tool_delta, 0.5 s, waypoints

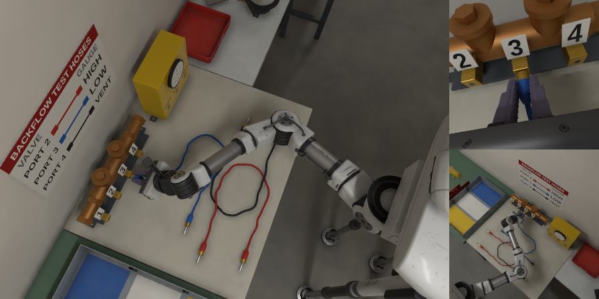R -245 1198 371, -71 64 29, 37 0 93, 16. Camera 1279, 2 93 36, 100 -3 0

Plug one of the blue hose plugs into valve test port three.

R500500500500500500520
